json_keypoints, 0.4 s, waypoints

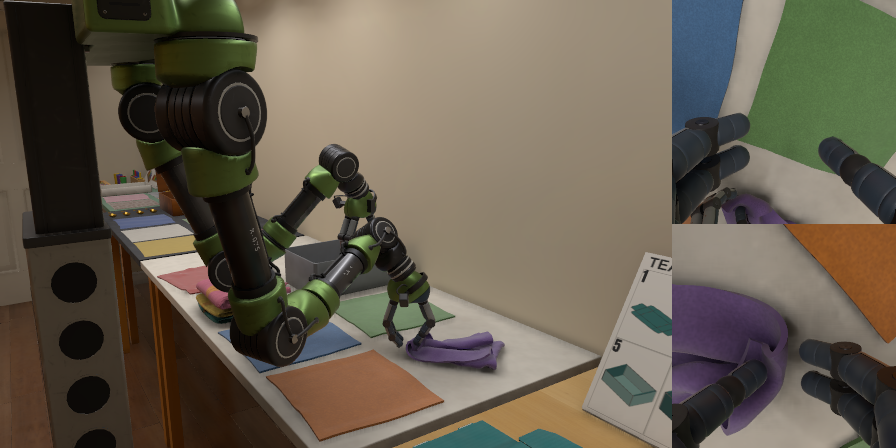R 523 -90 34, 0 0 -100, -79 62 0, 21, tips 0 -20 145, 12 18 147, -12 18 147. L 537 127 183, 0 0 -100, 97 25 0, 44, tips 0 31 145, 12 -30 147, -12 -29 147. Base. Camera -153 -1022 538, 47 86 -21, 88 -48 -3
{"right": {"points": [523.4, -90.0, 154.3, 538.8, -102.3, 34.2, 506.8, -77.3, 34.4], "thumb": [0.0, -19.6, 145.5], "index": [11.5, 18.3, 146.7], "middle": [-11.5, 18.0, 146.6]}, "left": {"points": [537.1, 126.1, 302.9, 567.4, 134.8, 182.8, 505.8, 118.6, 183.0], "thumb": [0.0, 31.1, 145.4], "index": [11.5, -30.0, 146.8], "middle": [-11.5, -29.4, 146.7]}, "base": [0.0, 0.0, 0.000]}

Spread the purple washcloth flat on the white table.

{"right": {"points": [512.8, -80.6, 160.1, 531.6, -95.5, 40.0, 492.8, -65.3, 40.2], "thumb": [0.0, -24.1, 145.5], "index": [11.5, 22.6, 146.5], "middle": [-11.5, 22.4, 146.6]}, "left": {"points": [537.2, 126.3, 302.8, 567.6, 135.0, 182.7, 505.7, 118.7, 182.9], "thumb": [0.0, 30.7, 145.4], "index": [11.5, -30.2, 146.8]}, "base": [0.1, 0.1, 0.000]}
